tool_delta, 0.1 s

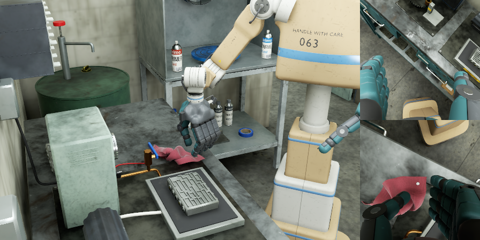R 44 756 1351, 0 100 0, 71 0 -70, 45, tips 0 -37 181, 43 34 184, 14 34 184, -14 34 184, -43 34 184. L 480 589 948, -41 82 -40, -87 -21 45, 156, tips 0 97 180, 43 -93 183, 14 -93 183, -14 -93 183, -43 -93 183. Camera 837, -1 44 90, 100 2 0

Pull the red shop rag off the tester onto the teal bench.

R498502504500500519501t500500500i500500500m500500500r500500500l500500500 L500500500
